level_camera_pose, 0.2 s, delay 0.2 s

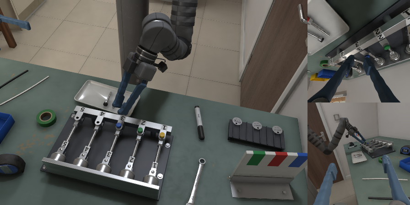R -478 579 774, 87 8 -48, -48 2 -87, 124. L -75 627 502, -41 79 -45, 49 -22 -84, 25. Camera 738, 3 77 64, 100 -4 0
R380645444587508452452502413124 L481657375459579455549478416025

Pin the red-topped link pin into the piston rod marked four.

L479663400467573440531449420025
